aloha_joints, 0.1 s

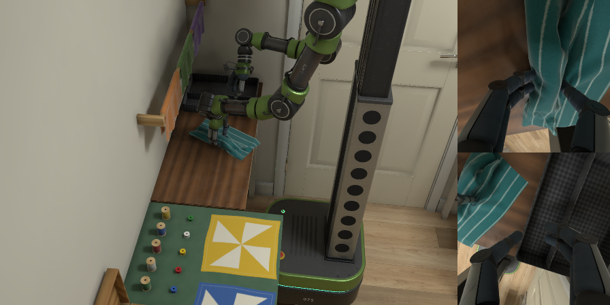R joints 16 -11 101 40 -103 47, 412 -221 115, 29 10 -95, 42 -91 3, 35, tips 0 -27 145, 12 25 146, -12 25 146. L joints -23 11 62 37 -79 76, 452 7 23, 4 6 -100, -46 -88 -7, 35, tips 0 47 145, 12 -5 147, -12 -5 148. Torso joints 784. Base. Camera 181 1669 1506, 10 -73 -68, -99 -13 0
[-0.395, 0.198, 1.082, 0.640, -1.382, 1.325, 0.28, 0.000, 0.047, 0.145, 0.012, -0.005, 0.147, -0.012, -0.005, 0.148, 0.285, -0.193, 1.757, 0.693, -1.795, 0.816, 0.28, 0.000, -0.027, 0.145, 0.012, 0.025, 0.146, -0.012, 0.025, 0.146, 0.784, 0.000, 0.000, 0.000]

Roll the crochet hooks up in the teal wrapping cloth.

[-0.389, 0.207, 1.068, 0.627, -1.427, 1.256, 0.16, 0.000, 0.039, 0.145, 0.012, -0.001, 0.145, -0.012, 0.001, 0.145, 0.247, -0.195, 1.781, 0.649, -1.817, 0.768, 0.28, 0.000, -0.027, 0.145, 0.012, 0.026, 0.146, -0.012, 0.026, 0.146, 0.784, 0.000, 0.000, 0.000]
